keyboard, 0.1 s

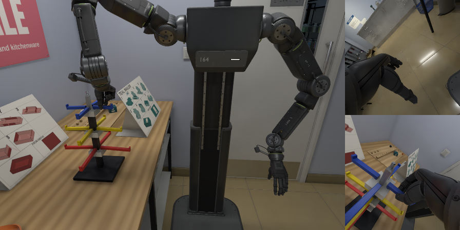R -279 279 755, -15 99 5, 1 -5 100, 7, tips 13 28 104, 17 48 105, 4 47 105, -8 34 55, -18 33 50. L 447 673 742, 0 100 0, 9 0 100, 81, tips 13 10 103, 18 -89 104, 3 -90 105, -11 -90 102, -24 -88 86. Base. Camera 1386, -1 39 92, 100 2 0

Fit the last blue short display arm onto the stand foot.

R> x7
